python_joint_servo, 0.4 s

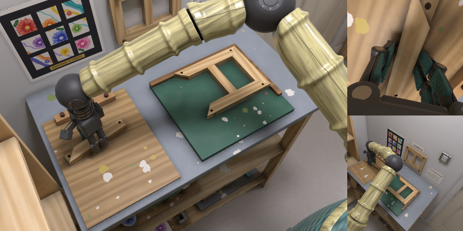R joints 118 4 59 85 -56 -67 -23, 747 176 39, 0 0 -100, 100 -1 0, 47. Torso joints 480. Base. Camera 232 304 890, 41 -36 -84, -66 -75 0
arm.servo_j([2.065, 0.066, 1.025, 1.482, -0.980, -1.172, -0.407])
arm.gripper.move(0.047)
torso.move(0.480)
base.move(0.000, 0.000, 0.000)

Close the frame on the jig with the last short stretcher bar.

arm.servo_j([2.055, 0.070, 1.035, 1.481, -0.992, -1.180, -0.401])
arm.gripper.move(0.025)
torso.move(0.481)
